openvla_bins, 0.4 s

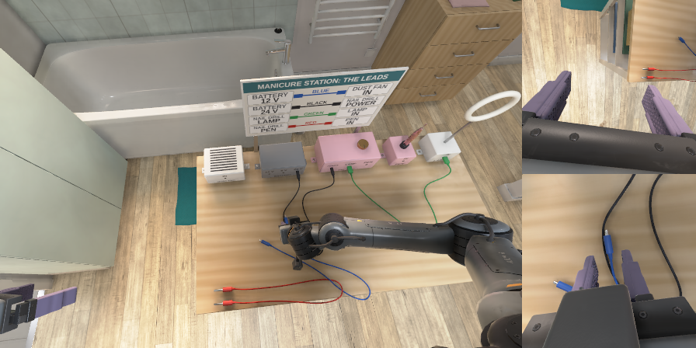R 99 176 822, -7 0 100, 99 -16 7, 34. L -410 230 457, 21 17 96, 98 -4 -20, 94. Base. Head -19 66. Camera 1726, 0 -41 -91

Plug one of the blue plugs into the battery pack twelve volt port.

127 126 148 128 128 128 49 128 128 128 128 128 128 255 128 128 128 128 128
